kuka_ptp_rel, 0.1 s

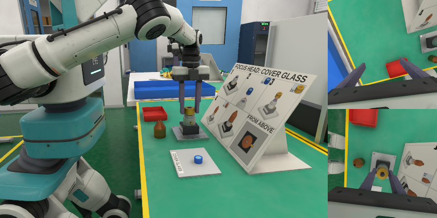R joints 115 -11 -111 64 -56 80 147, 458 100 901, 0 0 -100, 99 16 0, 47. L joints -23 123 29 94 120 -90 19, 425 418 986, 0 0 -100, 0 -100 0, 128. Torso joints 257. Base. Camera 361 -658 1139, 0 96 -29, 100 0 -1

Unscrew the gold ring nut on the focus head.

R: PTP_REL {A1 0.13, A2 -0.10, A3 -0.28, A4 -0.06, A5 0.23, A6 -0.12, A7 2.20}
R: GRIP(24.9)
